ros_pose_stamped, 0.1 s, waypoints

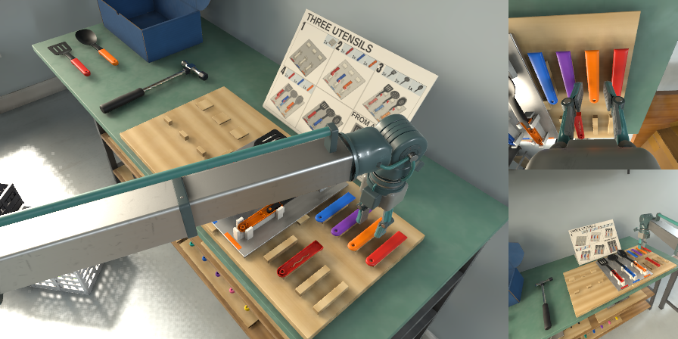R 961 -340 74, 0 0 -100, 0 -100 0, 35. Base. Camera 433 -600 776, 44 54 -71, 77 -63 0
pose: {position: {x: 0.9614, y: -0.3395, z: 0.0742}, orientation: {x: -1.000, y: -0.001, z: -0.001, w: 0.001}}
gripper: {position: 0.0354}
base: {forward: 0.0000, left: 0.0000, turn_left: 0.000}

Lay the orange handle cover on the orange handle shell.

pose: {position: {x: 0.9621, y: -0.3387, z: 0.0637}, orientation: {x: -1.000, y: 0.004, z: 0.002, w: 0.000}}
base: {forward: -0.0004, left: 0.0000, turn_left: 0.000}
